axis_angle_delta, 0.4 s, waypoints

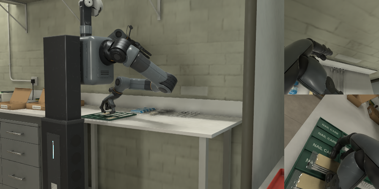R 288 79 33, -3 -1 -100, 6 100 -1, 18, tips 17 23 108, 26 69 109, 6 45 63, -13 42 57. L 592 22 418, 7 -86 -51, -90 -28 35, 96, tips 17 13 122, 29 -106 123, 6 -107 125, -18 -107 121. Base. Camera -1078 -1301 308, 77 63 -8, 63 -78 0

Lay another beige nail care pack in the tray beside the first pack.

right position: -1.4 0.4 -0.5; gripper: 0.2; thumb: 0.1 0.8 -0.2; index: 0.0 -0.8 -0.3; middle: 0.0 0.0 0.1; ring: 0.0 -0.1 0.1
left position: 0.0 0.0 0.0
base: 0.0 0.0 0.0
